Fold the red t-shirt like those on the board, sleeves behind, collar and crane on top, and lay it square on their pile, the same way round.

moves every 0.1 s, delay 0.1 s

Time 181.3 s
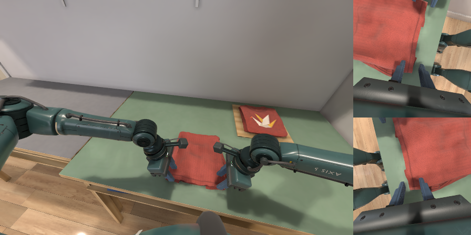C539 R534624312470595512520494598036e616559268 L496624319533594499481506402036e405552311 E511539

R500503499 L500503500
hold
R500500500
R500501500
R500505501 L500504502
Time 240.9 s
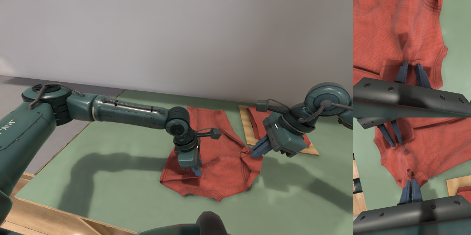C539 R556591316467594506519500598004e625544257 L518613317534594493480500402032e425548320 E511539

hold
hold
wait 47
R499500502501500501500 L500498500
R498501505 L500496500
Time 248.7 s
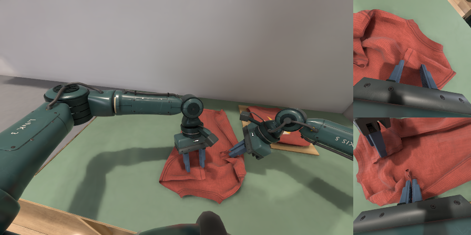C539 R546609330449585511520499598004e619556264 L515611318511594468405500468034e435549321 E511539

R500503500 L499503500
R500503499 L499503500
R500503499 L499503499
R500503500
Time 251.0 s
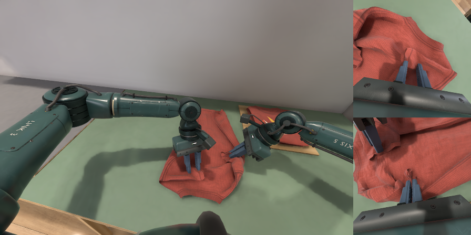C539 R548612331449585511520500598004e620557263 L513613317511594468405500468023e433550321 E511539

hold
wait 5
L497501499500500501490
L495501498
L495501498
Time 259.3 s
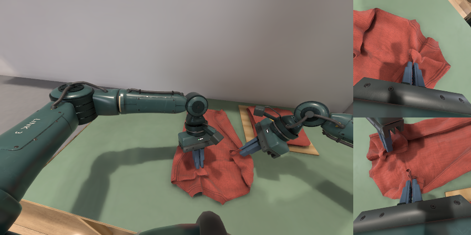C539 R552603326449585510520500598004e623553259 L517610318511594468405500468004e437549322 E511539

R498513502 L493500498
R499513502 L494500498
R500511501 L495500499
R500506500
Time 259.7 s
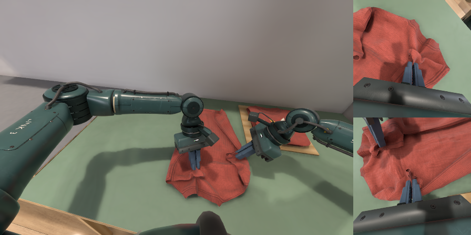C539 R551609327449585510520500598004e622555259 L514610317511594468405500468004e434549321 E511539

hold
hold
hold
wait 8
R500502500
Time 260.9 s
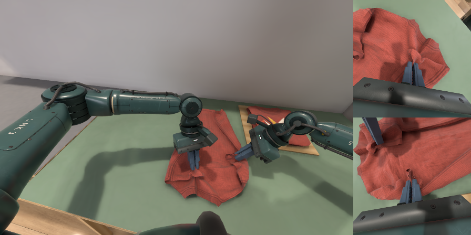C539 R551609327449585510520500598004e622556259 L514610317511594468405500468004e434549321 E511539

R500505500
R500506500
R500505500
R500503500
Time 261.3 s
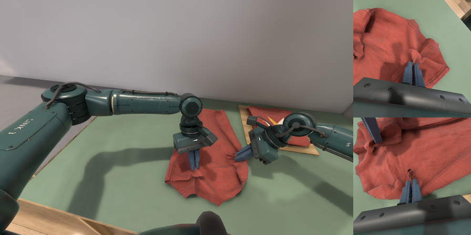C539 R551611327449585510520500598004e622556259 L514610317511594468405500468004e434549321 E511539

R500502500
hold
hold
R500502500
R500503500
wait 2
L498499500500500500509
L496498499
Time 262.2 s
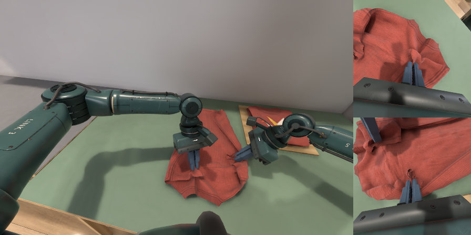C539 R551612327449585510520500598004e622557260 L513609317511594468405500468005e433549321 E511539

L496497499500500500509
L496497500
L496497500
L496497499
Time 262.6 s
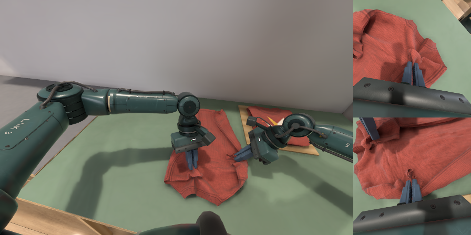C539 R551612327449585510520500598004e622557260 L512608317511594468405500468005e432548321 E511539

L496497499499500501509
L495498499
L496498500500500500500
L497498500
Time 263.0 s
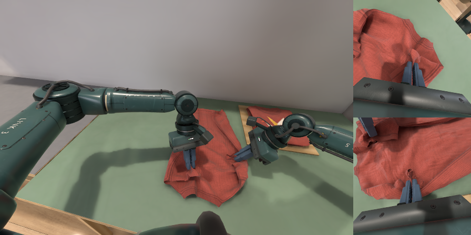C539 R551612327449585510520500598004e622557260 L510607316511594467405500468005e430548321 E511539

L498498500
hold
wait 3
L500499500500500500490
hold
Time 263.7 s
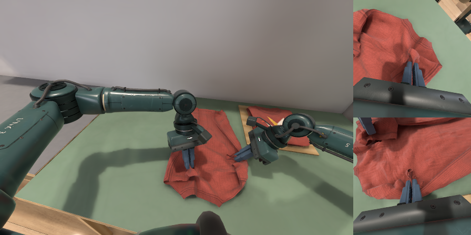C539 R551612327449585510520500598004e622557260 L509606316511594468405500468005e429547321 E511539

L500499500
hold
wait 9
R500498499 L503498501
R501493499 L505496501
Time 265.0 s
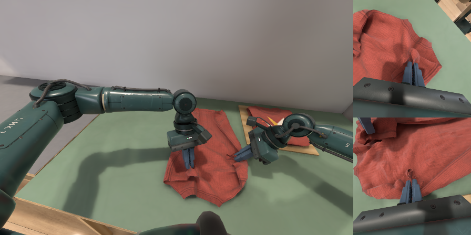C539 R551611327449585510520500598004e622556259 L509606316511594468405500468004e430547321 E511539

R501488499 L507495501
R502485498 L507495502e509493502
R504484496e504491495 L508496502e509494503
R506484495 L509496502
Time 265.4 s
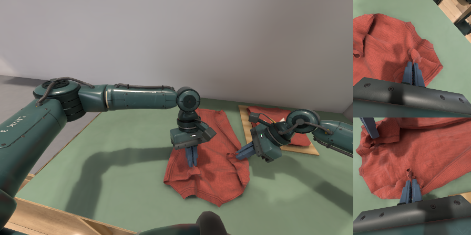C539 R552605326449585510520500598004e623553258 L512603317511594468405500468004e433544321 E511539

R506485494 L510497502
R507487493 L511499503
R509487492 L511499503
R508488492 L510500503
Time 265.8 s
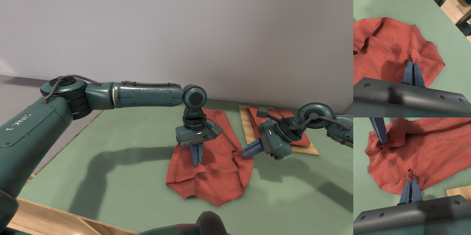C539 R555600323449585510520500598004e626551254 L517603318511594467405500468004e437545322 E511539

R508491492 L510502502
R506494493 L510503503
R504496496 L510504503
L509505502
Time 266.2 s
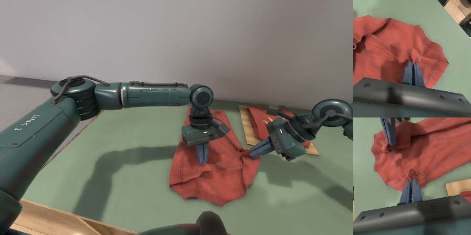C539 R558596320449585510520500598004e627549251 L521603319511594467405500468004e442546322 E511539

L508505502
L507506502
L506506502
L505506502
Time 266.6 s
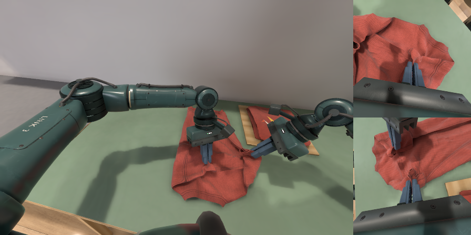C539 R558596320449585510520500598004e627549251 L525606320511594467405500468004e446548322 E511539

L503506501
L502506500
L502505501
L502504501
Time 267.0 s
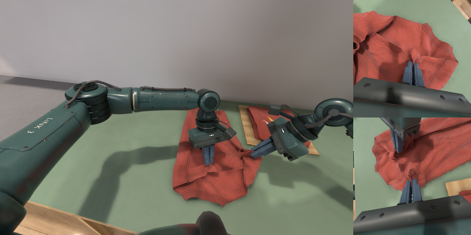C539 R558596320449585510520500598004e627549251 L526608320511594467405500468004e447549322 E511539

hold
L500501500
hold
hold
hold
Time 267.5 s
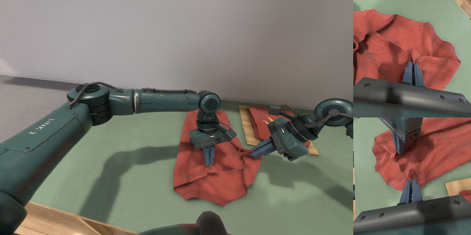C539 R558596320449585510520500598004e627549251 L526609321511594468405500468004e447549322 E511539

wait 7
L502498500
L504497500
L505496500
L506497499
L507498499
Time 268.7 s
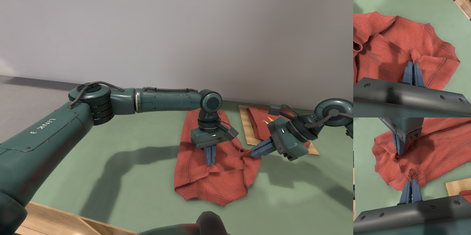C539 R558596320449585510520500598004e627549251 L528608321511594468405500468004e449549322 E511539

L507500500
L506501500
L505503500
L504505500
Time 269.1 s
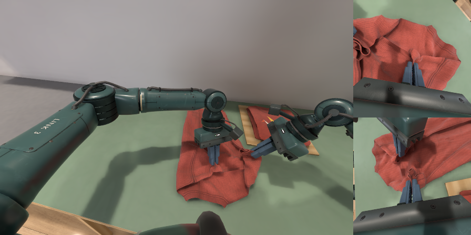C539 R558596320449585510520500598004e627549251 L531608320511594467405500468004e452549321 E511539

L503506500
L502505500e503498500
L501505500e502498500
hold
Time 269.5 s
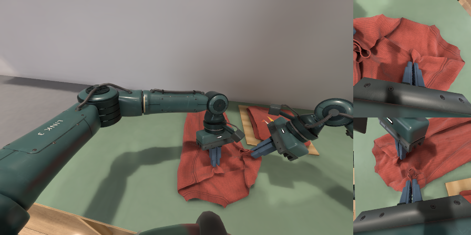C539 R558596320449585510520500598004e627549251 L532610321511594468405500468004e453549321 E511539

hold
hold
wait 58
L502500500500500500521
L504500501
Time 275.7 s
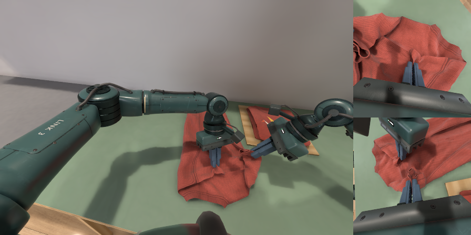C539 R558596320449585510520500598004e627549251 L532611320511594468405500468004e453550321 E511539

L504500501
L504500501
hold
L501500501
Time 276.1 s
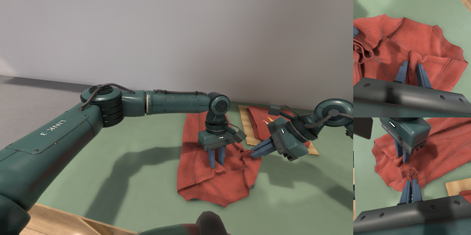C539 R558596320449585510520500598004e627549251 L534611321511594467405500468025e455550321 E511539

hold
hold
L500498500
L500495500
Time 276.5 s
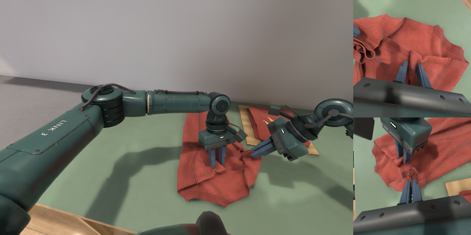C539 R558596320449585510520500598004e627549251 L534611321511594467405500468025e455550321 E511539

L499493501
L498493501
L498492501500496499500
L498492501499491498500
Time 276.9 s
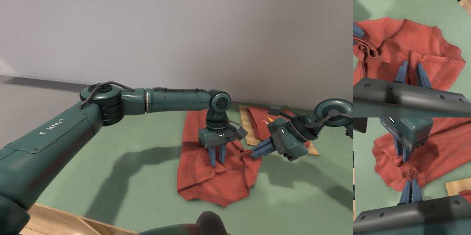C539 R558596320449585510520500598004e627549251 L534608321511594468405500468025e454548321 E511539

L497492502499489497500
L496492503499489497500
L495491504499488497500
L494490505499488497500
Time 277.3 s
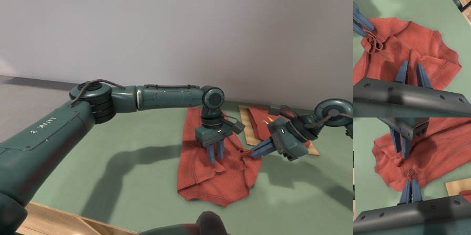C539 R558596320449585510520500598004e627549251 L532604322520593469412503452025e446548322 E511539

L493490506500488497500
L493491506500487497500e480494500
L492491507499487497500e479494499
L491491508499487497500e481496499
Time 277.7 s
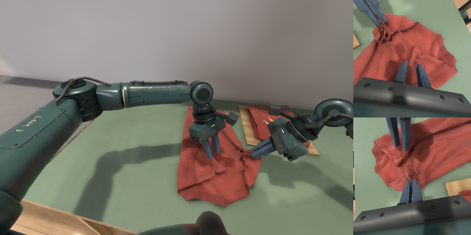C539 R558596320449585510520500598004e627549251 L529600325530592474423507436025e438546322 E511539

L490492510499487497500e479497498
L489492511499486497500
L489490512499486496500
L489492512499486496500
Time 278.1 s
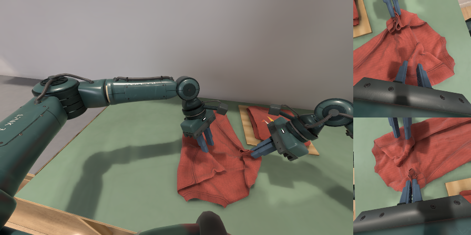C539 R558596320449585510520500598004e627549251 L524596330540590480439509422025e428544321 E511539

L488493514499486497500
L488493515499486497500
L488493517499485496500
L488494518499485496500
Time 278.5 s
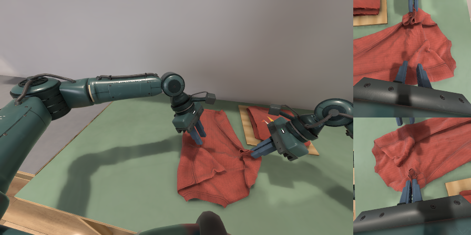C539 R558596320449585510520500598004e627549251 L519593336548587488458511410025e420544318 E511539

L488495519499485497500
L488495519500486497500e486495495
L489495520500486496500
L489496521499485496500
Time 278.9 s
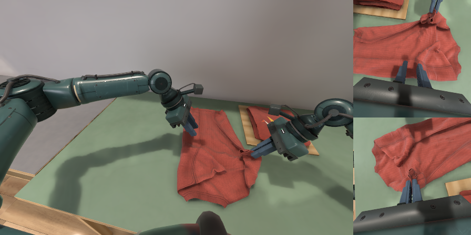C539 R558596320449585510520500598004e627549251 L514590345554584499479512403025e413543316 E511539

L489498523499485496500
L490498523499485497500
L491499523499485497500
L492499524500486496500
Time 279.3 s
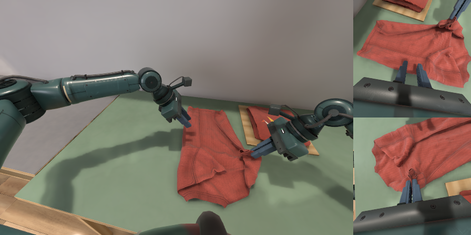C539 R558596320449585510520500598004e627549251 L509589354557581511503511401025e410543314 E511539

L493500525500486496500
L494501525499485497500e500499500
L496501525499486497500e502498501
L497501525499486496500e504500502
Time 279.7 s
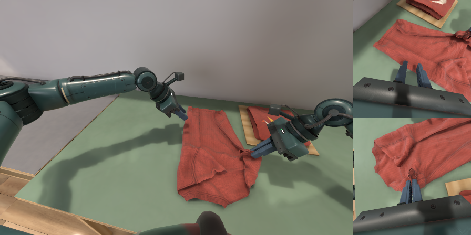C539 R558596320449585510520500598004e627550251 L506590365558578523525509404025e409544314 E511539

L497502525500486497500e504499502
L498503524500487497500
L499503524499487497500
L500504523499487497500
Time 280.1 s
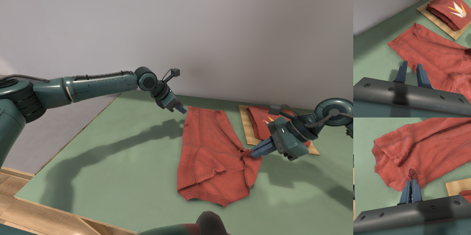C539 R558595320449585510520500598004e627549251 L505590376556576534545507411025e412543316 E511539

L501504522500487497500
L502504522500488497500
L502503521499488497500
L502503519499488497500
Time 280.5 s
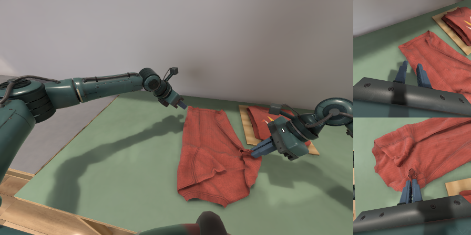C539 R558595320449585510520500598004e627549251 L505592386552574543561503421025e417545317 E511539

L503504518500489497500
L503504516500490498500
L501502509500494499500
hold
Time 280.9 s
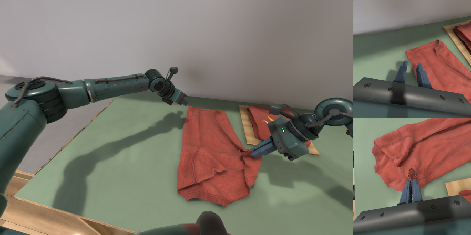C539 R558595320449585510520500598004e627549251 L506593393547572550573500431025e421546319 E511539

hold
L500500500
hold
R497498501
R494496501500500499500
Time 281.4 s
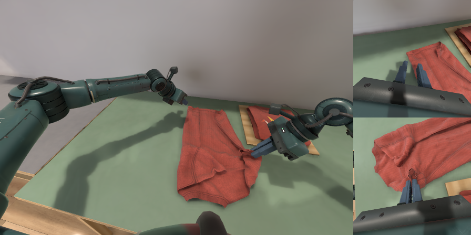C539 R558595320449585510520500598004e627549251 L506593393547572551573500432025e421546319 E511539

R491494501500500498500
R490494501
R489495502500500499500
R488496503500500498500
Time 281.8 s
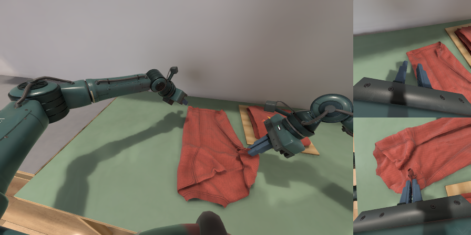C539 R554593321451586510520500598004e626548254 L506593393547572551573500432025e421546319 E511539

R485496503
R484497503500500498500
R483499503500500498500
R483500503499500498500
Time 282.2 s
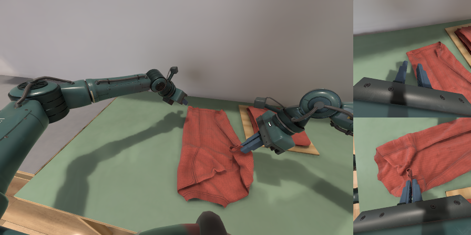C539 R548592322454588510520499598004e623548260 L506593393547572551573500432025e421546319 E511539

R482501503499500498500
R481502503500500498500
R481503504500500498500e489497516
R480504504500500498500e488495517
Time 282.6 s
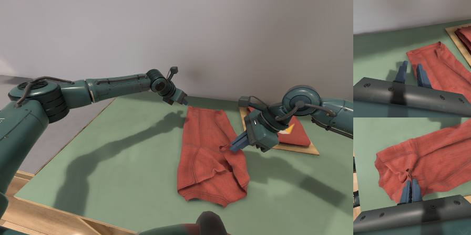C539 R539592323456590509520499598004e618547267 L506593393547572551573500432025e421546319 E511539

R480506504500500498500e487499516 L500501500e500498501
R481507504499500498500
R482507504499500498500
R483509504500500498500
